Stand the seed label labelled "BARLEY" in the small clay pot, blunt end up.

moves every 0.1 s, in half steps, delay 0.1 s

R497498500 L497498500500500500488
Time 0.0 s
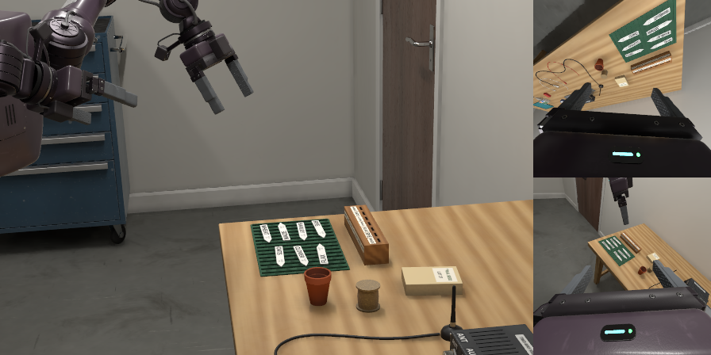C519 R431592613564548560577463448110e363596513 L480606670545587481544496589110e405554742

L504506510499506501500
L513520526497514503476
L521538546496522501500
L528554562492530500464
L525566564492532497500
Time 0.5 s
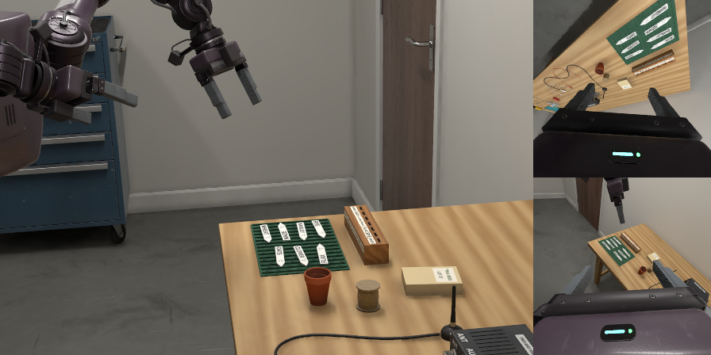C519 R431592613564548560577463448110e363596513 L485614679540587471559500581083e397555743

R496500498 L521576560492532494478
L518584551493532493500
L516588546495530491488
L517590539495528491500
R497498500 L522592535495528491488e549524503
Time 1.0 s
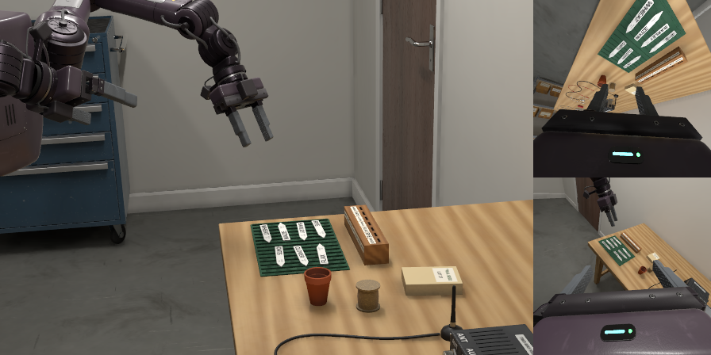C519 R430592613564548560577463448110e362596513 L491638693534582454579501561049e397557744

L526594530496528493500
L530594526497528494488
L532592525499530496500
L536590524500530497500
L539584527503532500500
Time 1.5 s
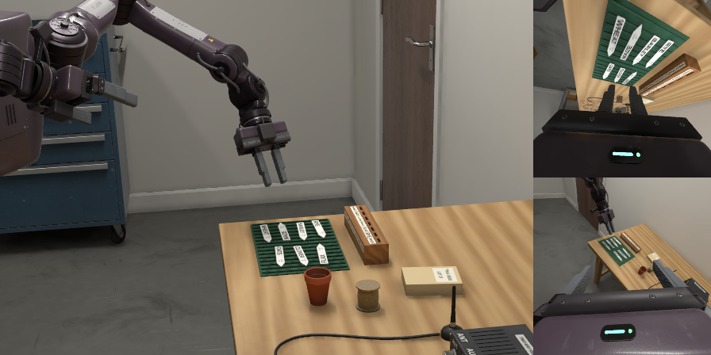C519 R431592613564548560577463448110e362596513 L499661700524579444592499538025e413563743

L540574531504534502500
L536556532506532503500
L527538532507526502500
L518520525506520500500
L507508516503514500500
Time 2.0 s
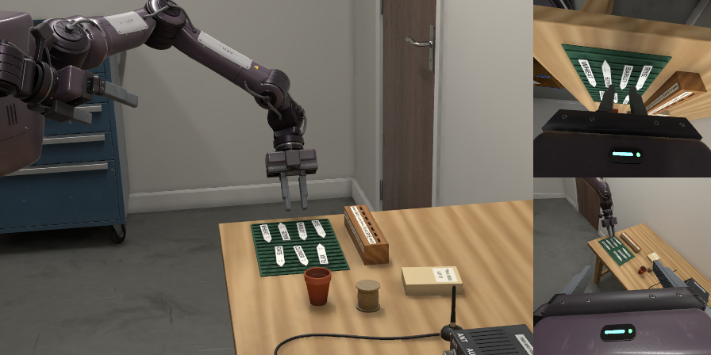C519 R431592613564548560577463448110e362596513 L510678709505582443600500509025e439577732

L501502507
hold
hold
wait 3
L494496497
hold
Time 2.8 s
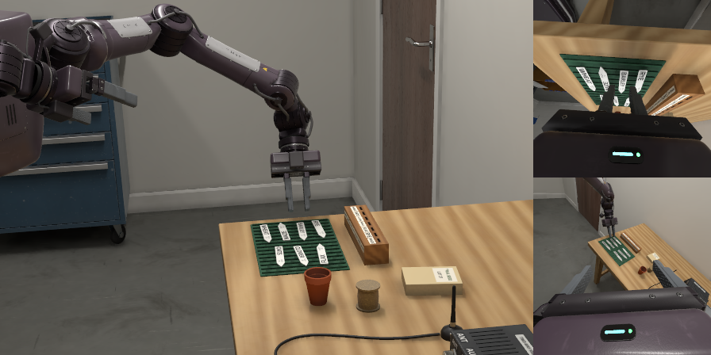C519 R431592613564548560577463448110e362596513 L510679710504582443600500506025e441579731

hold
L497496500
hold
L497502500
L499516499501502501500
L502528496
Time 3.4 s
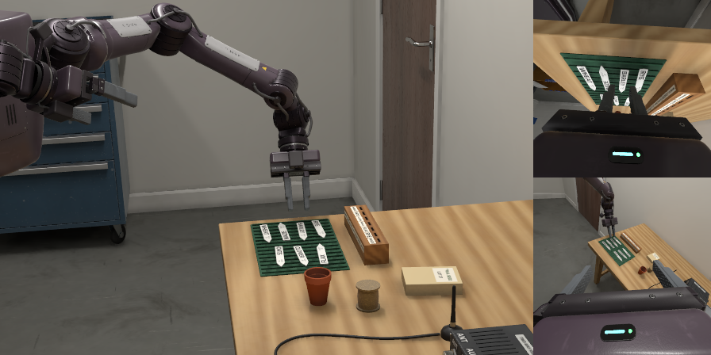C519 R431592613564548560577463448110e362596513 L510679710504582443600500506025e442580730

L502532493
L499528493
L496518496
L497508497
L496502498
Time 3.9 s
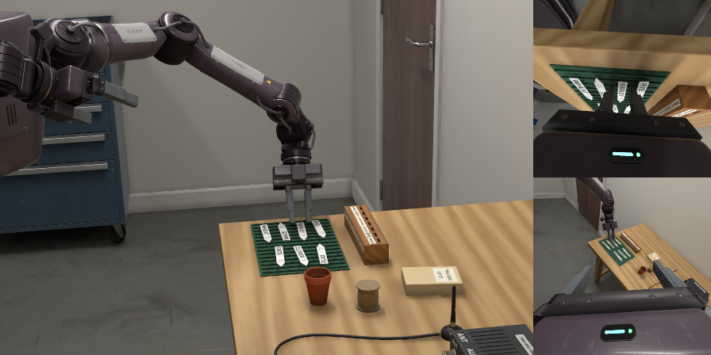C519 R431592613564548560577463448110e362596513 L511687708502582443600501505025e444583728

hold
L497498500
L497498500500500500475
hold
hold
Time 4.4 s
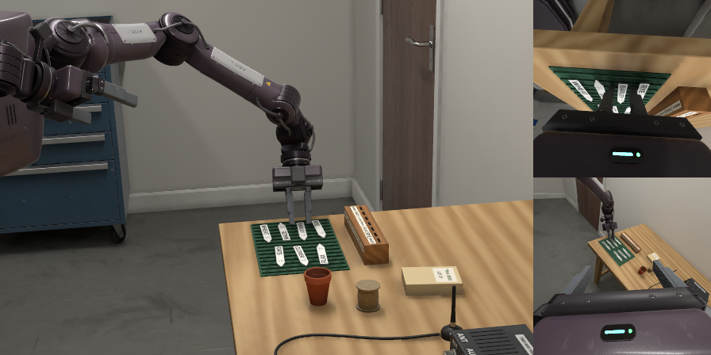C519 R431592613564548560577463448110e362596513 L511687708502582443600501505025e444583728

hold
hold
hold
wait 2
L498480486499494501500
L498458472497488506500
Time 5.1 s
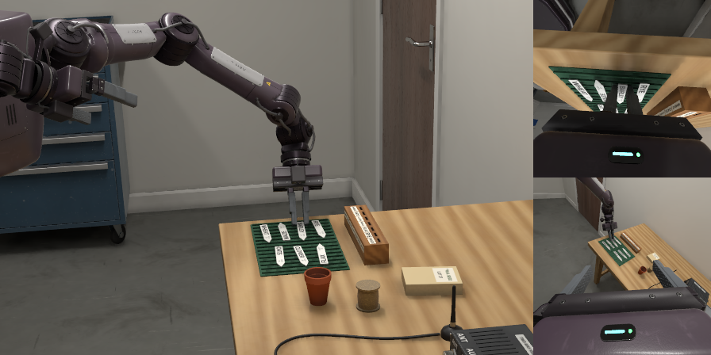C519 R431592613564548560577463448110e362596513 L511686707503582443600501507015e443582729

L496436457497480511500
L493422446494472517500
L493418438494470520500
L498422431494470520500
L501430425491470520500
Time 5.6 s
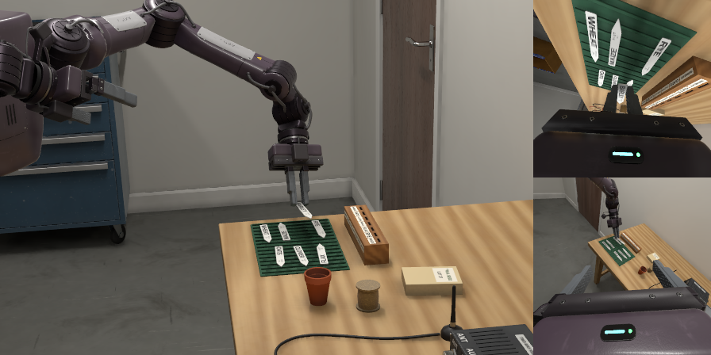C519 R430592613564548560577463448110e362596513 L510666692505580441594517531015e436574734

L502438421491470520500
L503446412491470520500
L503454407489470521500
L504462403488470519500
L507470403488468517500
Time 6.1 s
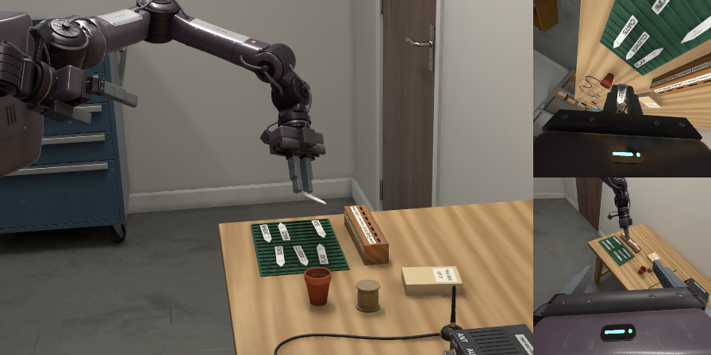C519 R431592613564548560577463448110e362596513 L512654671508576436578535552015e435573735

L507474400490468515500
L507478400490468515500
L507484400488466514500
L507490400490466512500
L507492400491466511500
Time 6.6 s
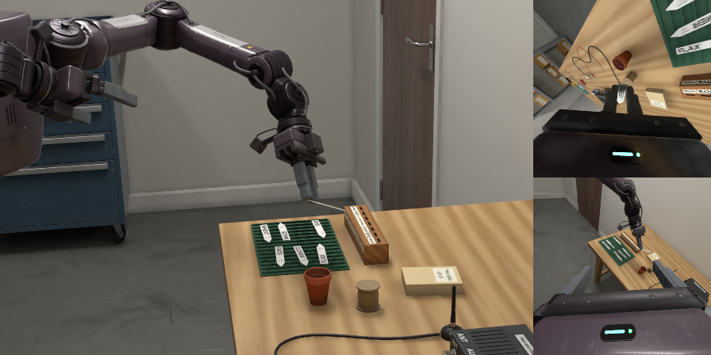C519 R431592613564548560577463448110e362596513 L515648640519571432550552569015e442578730

L507496403491464511500
L505502415491464511500e539520466
L504506428494466514500e535518464
L503504448492468515500e531512468
L500506465491468520500e522514474
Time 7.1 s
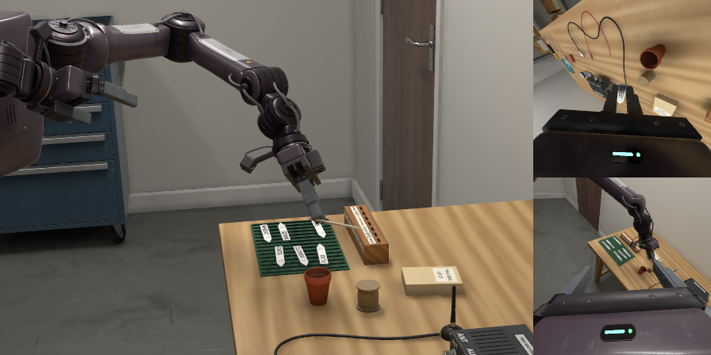C519 R431592613564548560577463448110e363596513 L517650619531570435519562576015e451582722

L499500482483460532500e512508486
L496502496477450546500
L497498500473440556500
L497498500468434563500
L497498500468430566500
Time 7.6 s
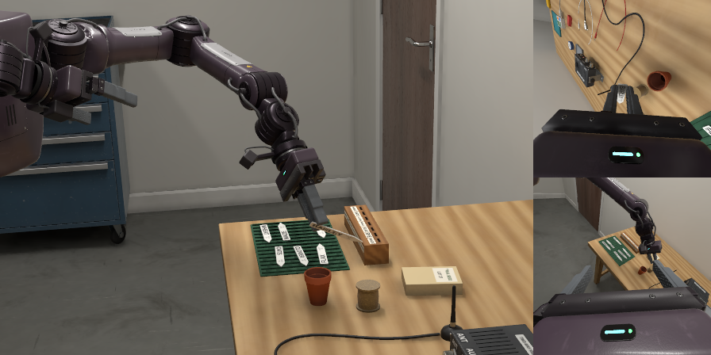C519 R430592613564548560577463448110e363596513 L518650616532570436454571553015e452584720

L497498500468430566500
L496498498467428567500
L496498498467428567500
L496498501468430566500
L497496500468432563500
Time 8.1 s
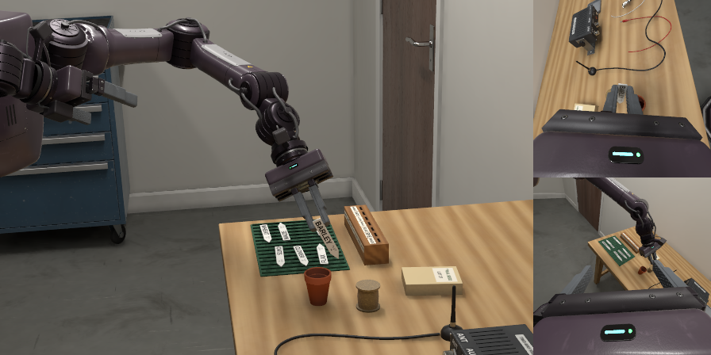C519 R431592613564548560577463448110e363596513 L517650616532570436405529485015e452585720

L497498500474446549500
L497498500483464532500
L497498500491482517500
hold
hold
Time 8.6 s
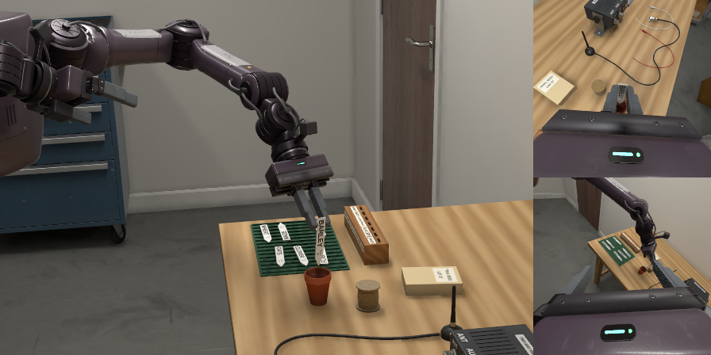C519 R431592613564548560577463448110e363596513 L517650616532570435411499455015e451586721

L500522500501500499500
L500546500
L499558499
L500556497
L497550497e509512486
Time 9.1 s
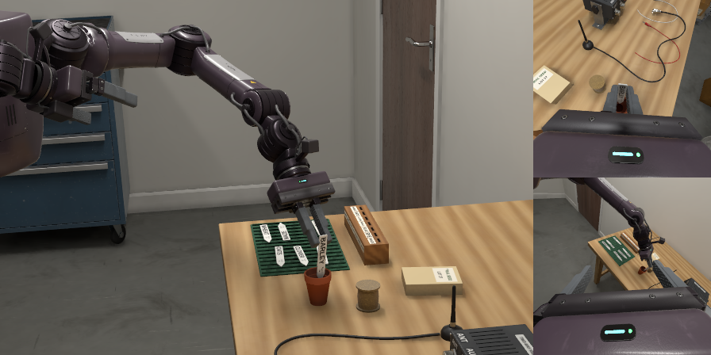C519 R431592613564548560577463448110e363596513 L518662616532570436411499455015e453589718

L497538497
L499524499
L494516500
L497506500
hold
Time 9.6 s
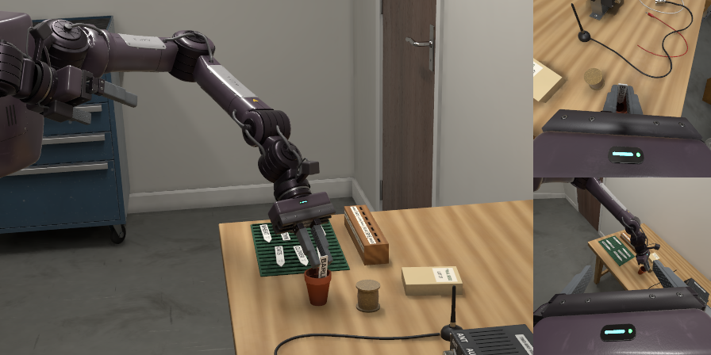C519 R430592613564548560577463448110e363596513 L518669616532570436411499455015e454591717

hold
hold
L497500500501500499516
hold
hold
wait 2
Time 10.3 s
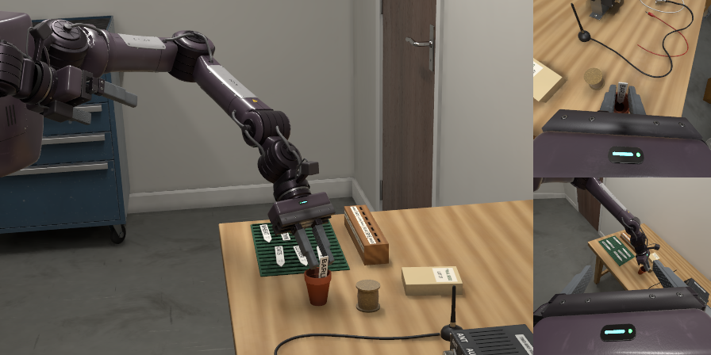C519 R431592613564548560577463448110e363596513 L518669616532570436411500455031e454591717

hold
L494484508500500500530
L488464519
L481442532500500500538
L475428543
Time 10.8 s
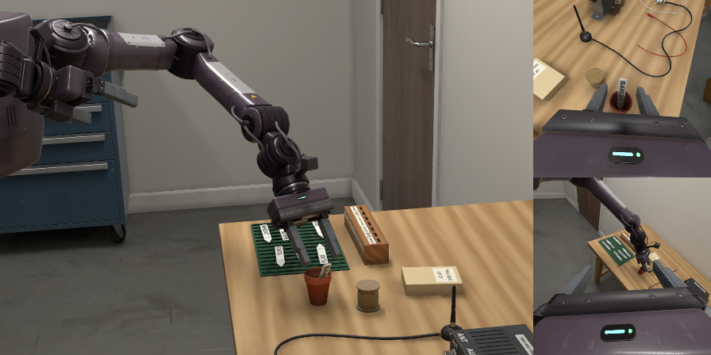C519 R431592613564548560577463448110e363596513 L517664619532570436411500455066e451587721

L475428543
L478442535
L487462521
L494484508
hold
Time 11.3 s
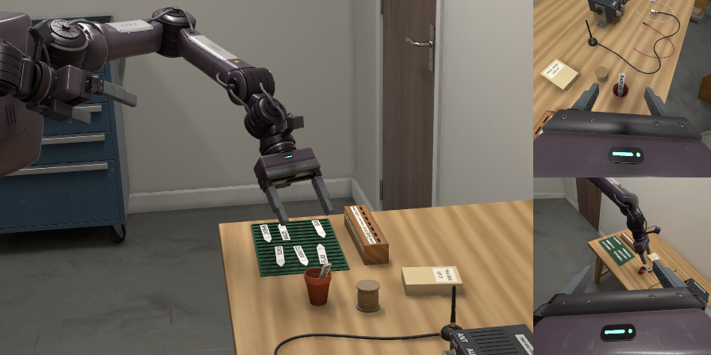C519 R430592613564548560577463448110e363596513 L512650628532570436411500455083e444579729

hold
hold
hold
hold
hold
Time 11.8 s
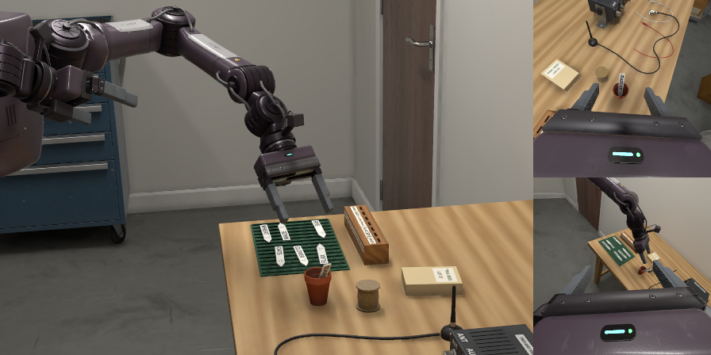C519 R431592613564548560577463448110e363596513 L512649628532570436411500455083e444579729

hold
hold
hold
hold
hold
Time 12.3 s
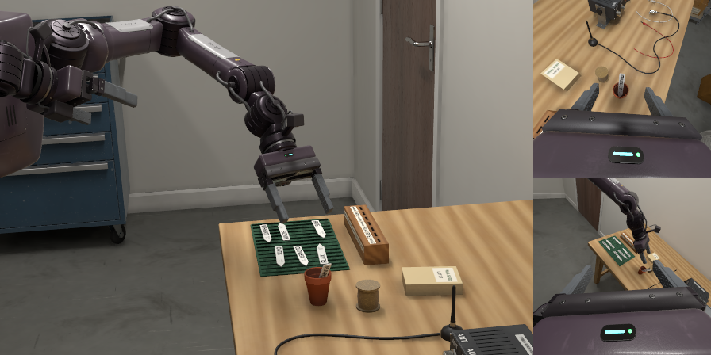C519 R431592613564548560577463448110e363596513 L512650628532570436411500455083e444579729

hold
hold
hold
hold
hold
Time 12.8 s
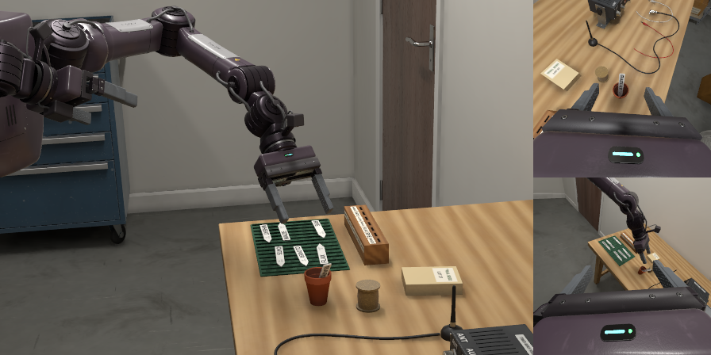C519 R431592613564548560577463448110e363596513 L512650628532570436411500455083e444579729

done
